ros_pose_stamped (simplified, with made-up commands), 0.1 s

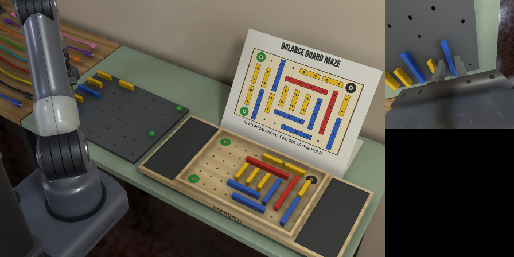R 376 351 44, -1 -1 -100, -100 1 1, 26. Base. Camera -458 -754 1130, 60 42 -68, 56 -83 -2
pose: {position: {x: 0.3763, y: 0.3514, z: 0.0443}, orientation: {x: 0.705, y: -0.709, z: 0.000, w: 0.006}}
gripper: {position: 0.0259}
base: {forward: 0.0000, left: 0.0000, turn_left: 0.000}

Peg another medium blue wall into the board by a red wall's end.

pose: {position: {x: 0.3764, y: 0.3520, z: 0.0323}, orientation: {x: 0.705, y: -0.709, z: 0.000, w: 0.006}}
base: {forward: -0.0002, left: -0.0001, turn_left: 0.000}
